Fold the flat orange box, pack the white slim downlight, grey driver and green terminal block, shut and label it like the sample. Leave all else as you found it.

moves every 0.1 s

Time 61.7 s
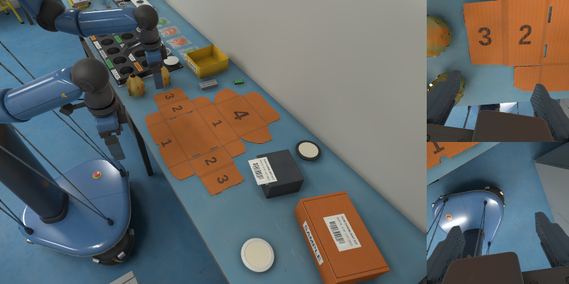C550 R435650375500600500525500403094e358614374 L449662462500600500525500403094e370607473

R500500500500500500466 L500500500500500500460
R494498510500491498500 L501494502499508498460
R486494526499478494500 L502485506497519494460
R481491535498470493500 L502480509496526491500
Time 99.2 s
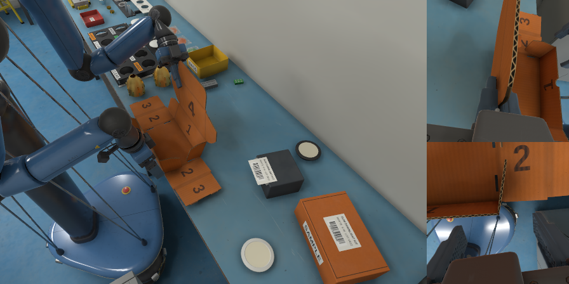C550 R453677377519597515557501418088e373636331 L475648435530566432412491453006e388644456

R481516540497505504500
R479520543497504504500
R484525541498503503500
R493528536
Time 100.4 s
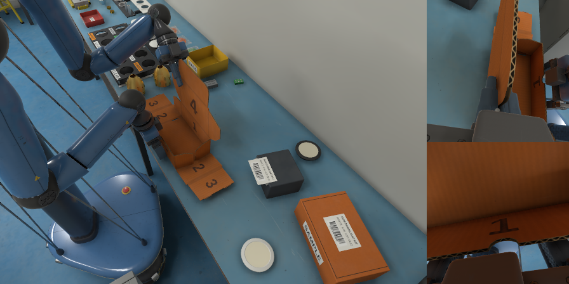C550 R452691405514599508551500414088e397643336 L477647435532567433413493452007e389644456

R522499510501503499500 L518506503
R522499510501503499500 L519506503
R516499508 L514508502
R509498504501502499468 L505509500
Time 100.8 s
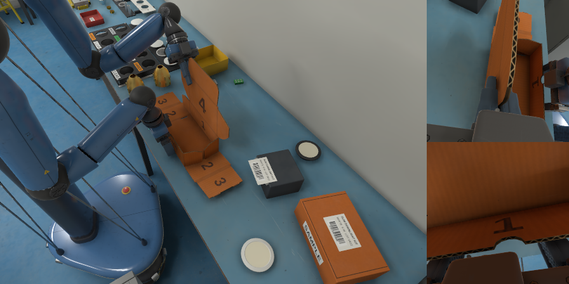C550 R459691408514599508549500413088e401644342 L484647437531567432412493452007e396643458

R501492490502501499500 L500510499
R495483472503499498500
R499482459504495498500
R510485453505491498500
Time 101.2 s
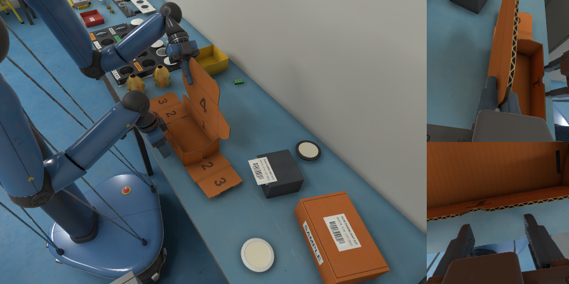C550 R458685397517598512552502415060e392642335 L484647437531567432412493453006e397642459

R516489454506489498500
R519492458507488498500
R521494461508487498500
R522495462508486497500
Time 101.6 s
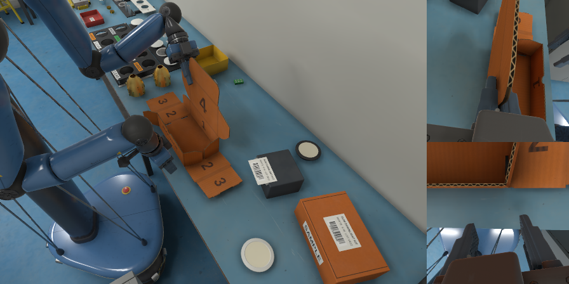C550 R465681378516595527567510426056e380640342 L484647437531567432412493452006e397643458

R524496462508486497500
R526497462509485497500
R531498460511484494500
R536498456514484491500
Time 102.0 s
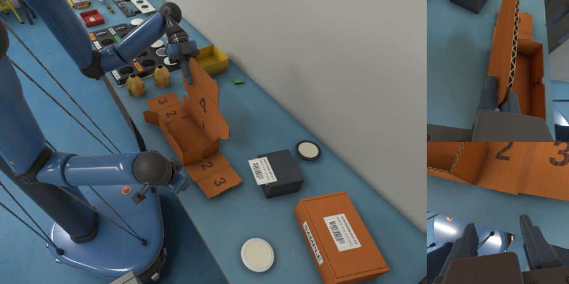C550 R476680361514589544582514445056e391643353 L484647437531567432412493453006e397643458

R542499458516485487500
R546501463517486485500
R551505474517487485500
R555507486516489485500
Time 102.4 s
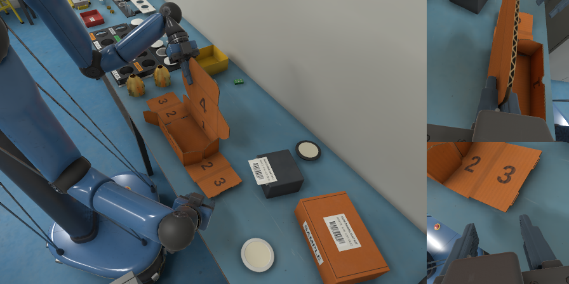C550 R495680345518570569594507468056e416644345 L484647437531567432412493453006e397643459

R540505495511493489500
R517502499
R503501502500500499500
hold
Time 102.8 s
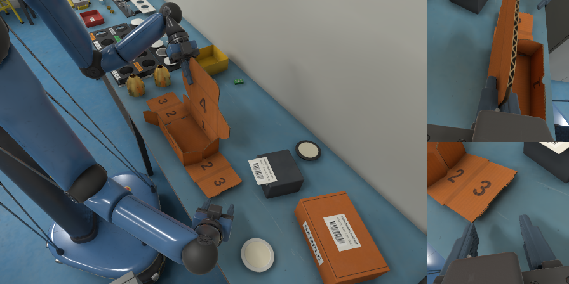C550 R505682344520560577597500475056e425642339 L484647437531567432412493453006e397643458

R501501501
hold
R502501501500502504460 L499510498498500503500
R505501503502509517460 L499510498498499503500
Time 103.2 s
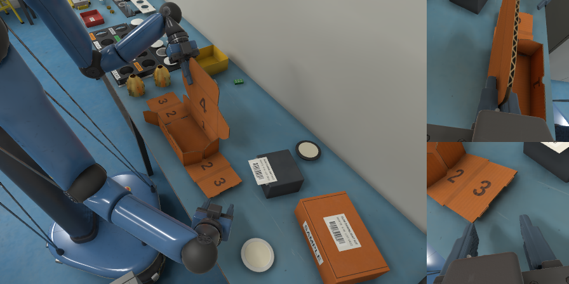C550 R506682344520561577596502473056e425642339 L484647437531567432412493453006e397643458

R507501504504515528460 L498510498498498503500
R508502504503517532460
R508503505502517532464
R509503505501516533500
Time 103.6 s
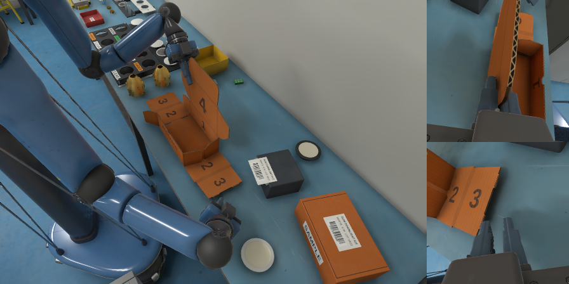C550 R509682345510564576576544453016e432640337 L484647437532567433413493451007e396643458

R510506506499513534500
R511509508496509534500
R510512512493504531500
R504515519491496522500
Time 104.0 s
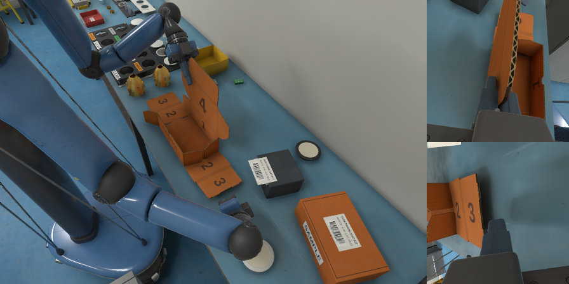C550 R512686349487568572539571441000e446634335 L484647437532567433413493451007e396643458

R497515523492492512500
R493509521496495505500
R493503517
R494498513499501499500
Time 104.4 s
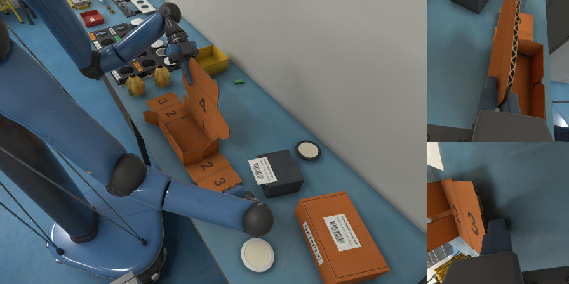C550 R510690358474570566535571438000e450633339 L484647437532567433413493451007e396643458

R496494511499502497500
R498489511500504494500
R499486511499506491500
R502486512498509487500
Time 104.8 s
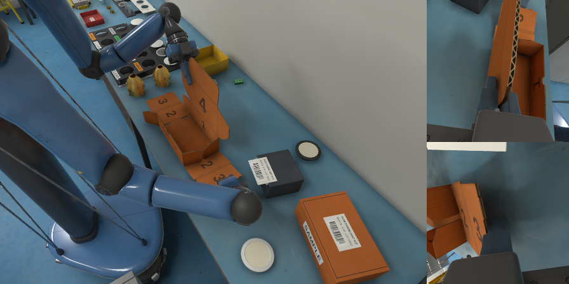C550 R509686363485574566537566435000e440638342 L484647437532567433413493451007e396643458

R503484513498510486500
R497477517499507490500
R494474518
R496485511500500499500
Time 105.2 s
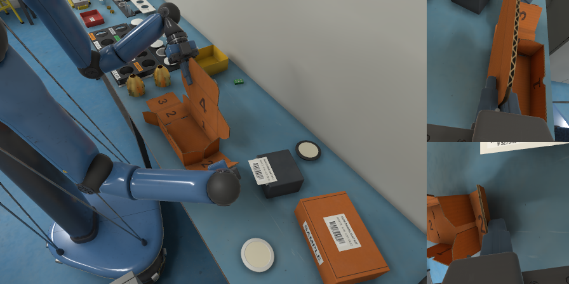C550 R507675368502576565540559429000e429641345 L484647437533566433413493451007e396643458

R500496504
R501501502500500500500
hold
R500498504500500499525 L498510498
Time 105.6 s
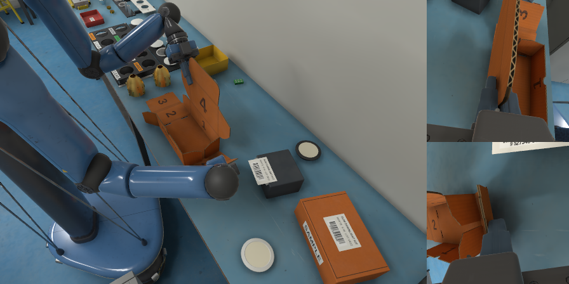C550 R507674369503576565540558429000e428642346 L484647437533566433413493451007e396643458

R495486513498501496500 L497510497498499503500
R490477523495502493535 L496510496
R485477530495502492500
R482483533495502491540
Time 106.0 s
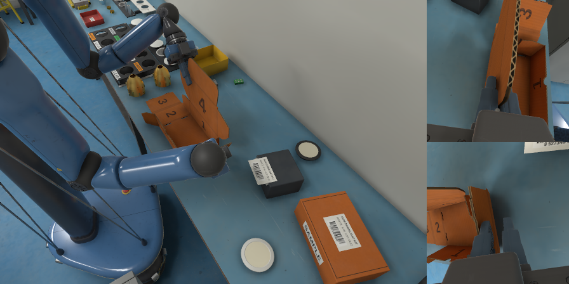C550 R503665377511580559543550425023e421643348 L483647437533566433413493450007e395643458

R481491535494502491528
R481497533492502490518
R485501527489502487500
R488509521486501486500
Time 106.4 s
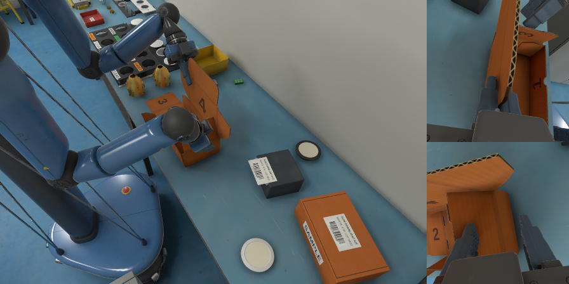C550 R494663390527584547547531418056e406644350 L483647437533566433413493451007e395643458

R491520521485500487500
R495530519486500490500
R503537511489500493500
R510539503493499496484
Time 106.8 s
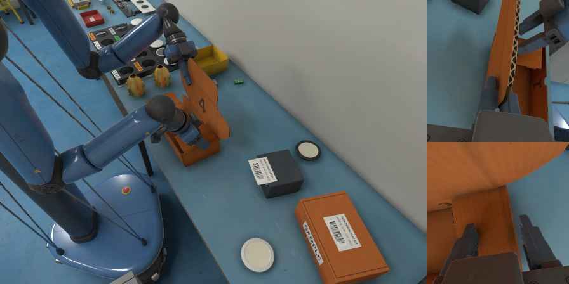C550 R492674397541586529550505414056e399644346 L483647437533566433413493450007e395643458

R517538498495500498500
R518531496497500498500
R511517497499500499500
hold
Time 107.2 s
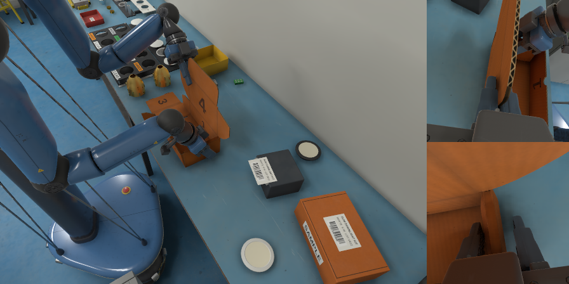C550 R498686396543587525550500414040e401644347 L483647437533566433413493450007e395643458

R502501500
hold
hold
hold
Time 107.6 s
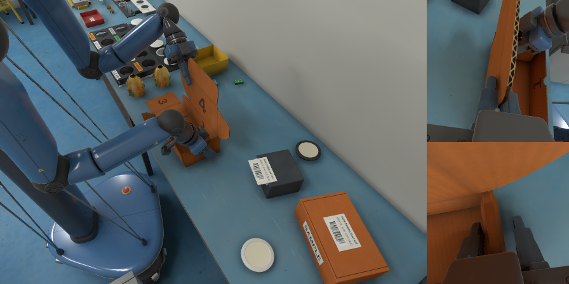C550 R498686396543587525550500414040e401644347 L483647437533566433413493450007e395643458

hold
hold
R502500500
R503500500
hold
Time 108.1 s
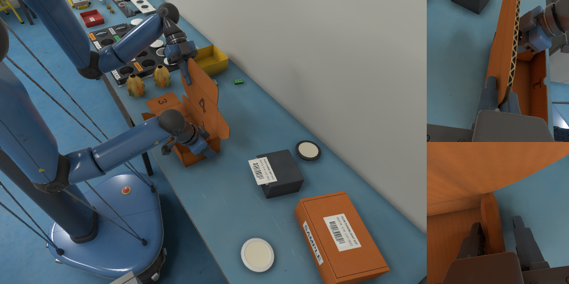C550 R498686396543587525550500414040e401644347 L483647437533566433413493450007e395643458

hold
R501503499500500500460
R501505498
R501504498
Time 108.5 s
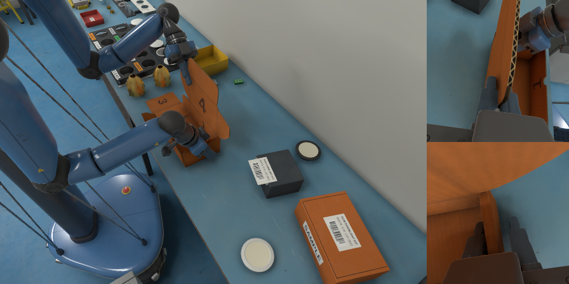C550 R498687396543586526550500414023e401644347 L483647437533566433413493450007e395643458

hold
R502500498
R502499497 L498510499
hold
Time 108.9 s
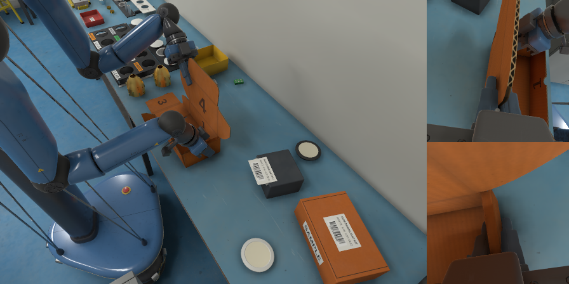C550 R498687396543586526551500414013e401644347 L484647437533566433413493450007e395643458

hold
hold
R502504498500501500506
R501508499
R501511499
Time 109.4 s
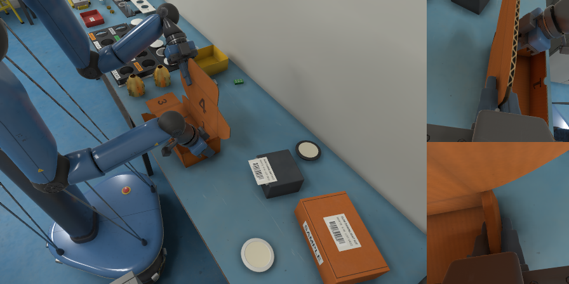C550 R498687396543586526551500414013e401644347 L483647437533566433413493450007e395643458

R501515499
R500519499
R500521499
R500520499
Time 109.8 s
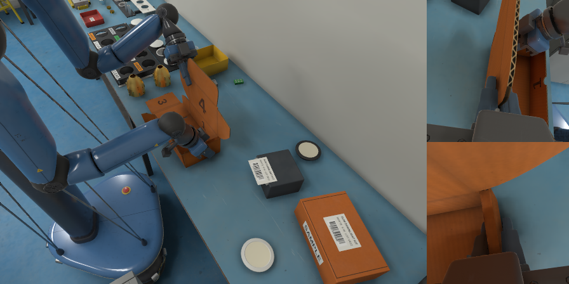C550 R498688396544586526551500414014e401644347 L483647436534566433413494450007e395643458

R500520499
hold
hold
hold
R501520500500501500508
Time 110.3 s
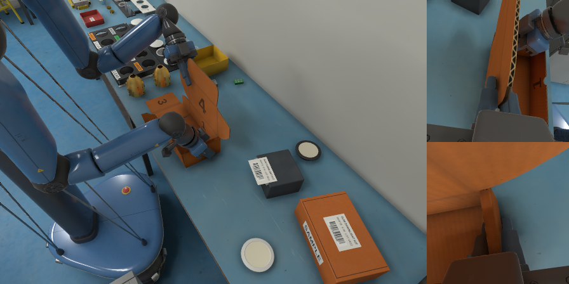C550 R498689396543587525551500414014e402644347 L483647436534566433413494450007e395643458

R501521500
hold
hold
hold
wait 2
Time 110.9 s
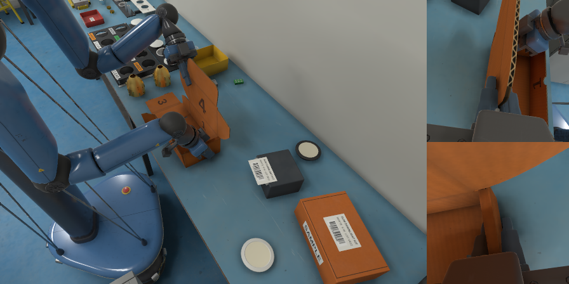C550 R498689396542587525550500414014e402644347 L483647436534566433414494450007e394643458

R501509500500501499510
R501501500
R502496501
R502493501
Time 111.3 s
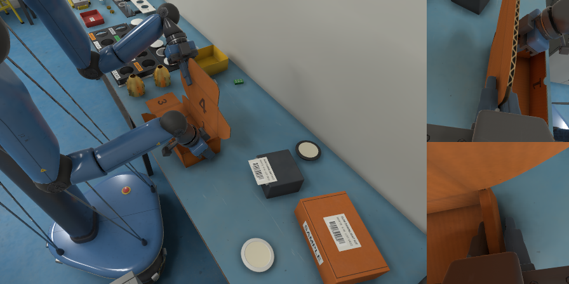C550 R498688396541588524550500413024e402644347 L484647437533566433414493450007e395643458

R501495501
R501498501501500498500
hold
R501501500500500500500
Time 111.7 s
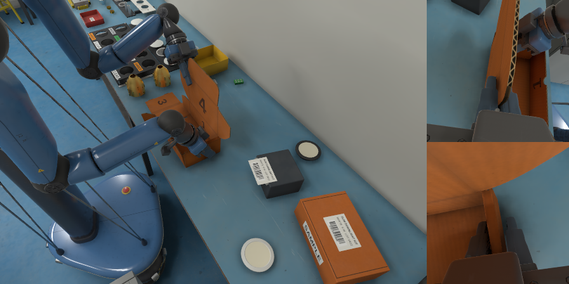C550 R498687396543587525550500413024e401644347 L483647437533566433414493450007e395643458

hold
hold
R502501499500500500476
R502502499
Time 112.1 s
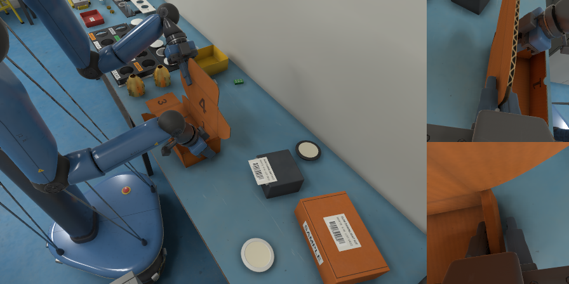C550 R498687396543587525550500413024e401644347 L484647437533566433414493450007e395643458

R502502499
hold
R502500500
hold
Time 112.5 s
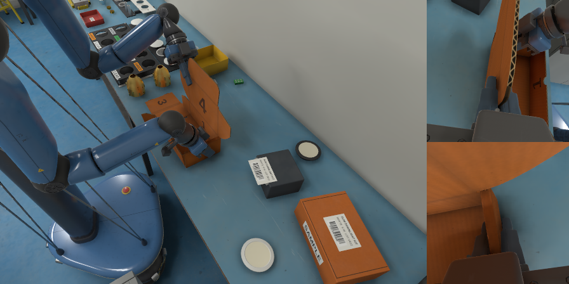C550 R498687396543587526551500414013e401644347 L483647437533566433414493450007e395643458

R502500498
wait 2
R502504499500501500506
R501508500
R501512500
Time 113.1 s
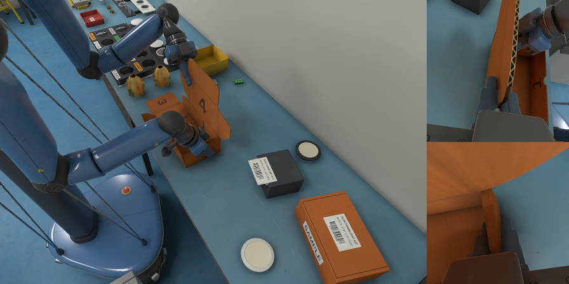C550 R498687396543587526551500414013e401644347 L483647436534566433414493450007e395643458

R501516500
R501519500
R500521500499501501506
hold
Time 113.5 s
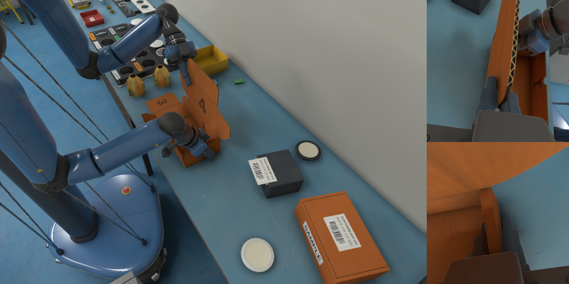C550 R498689396543587525551500414014e402644347 L483647436534566433414494450007e394643458

R501519500
hold
hold
hold
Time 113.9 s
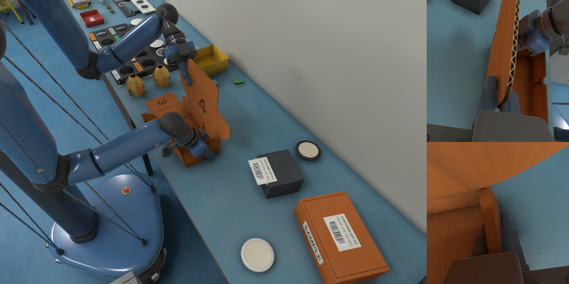C550 R498689396543587525551500414014e402644347 L483647436534566433414494450007e394643458

R501519500500501500508
hold
hold
R501519501
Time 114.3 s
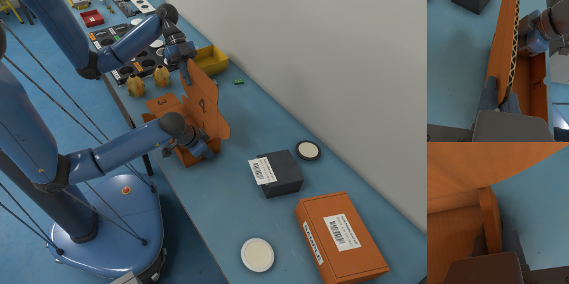C550 R498689396542587524550500414014e402644347 L483647436534566433414494450007e394643458

hold
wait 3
R502510501501500498490 L500507501498500504527
R502504501 L499505501
R502502501 L499504502
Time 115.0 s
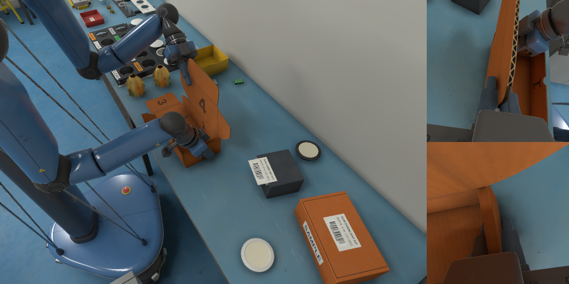C550 R498689396542588524550500414014e402644347 L483647436533566433414493450007e394643458

L497501504
R501502501501501498500 L492494510
L491483518
L489476525499498498500
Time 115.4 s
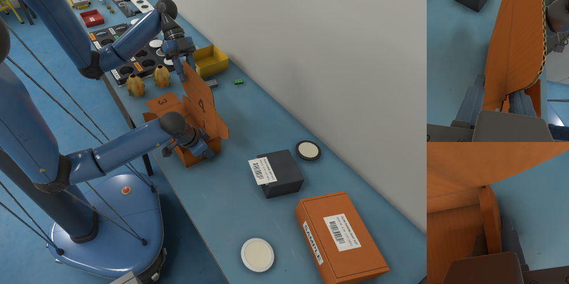C550 R498689396543587525550500414013e401644347 L481644441532566432414491450034e395643459

L484476529500495496466
L470493527505494495500
L456514521510494495500
L449525513514495497500
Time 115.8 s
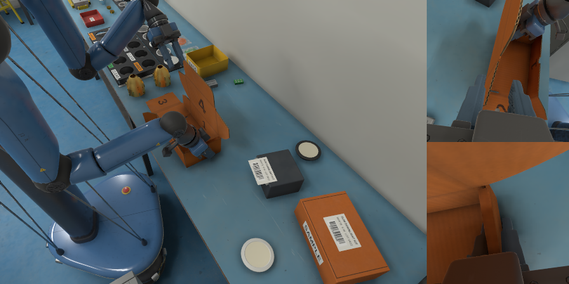C550 R498689396542587524550500414013e402644347 L468640453542568440418501443025e384644456

L448528505517498501500
L453530491516503507500
L459530477513507511500
L469525468512507513500
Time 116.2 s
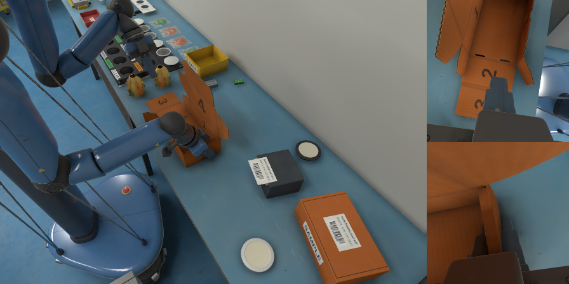C550 R498689396543587525550500414013e402644347 L447653449535583456416507446000e363642446

L477518465512506513500
R500503500 L483515466513504510500
L488515472514500504500
L492514476515498499500
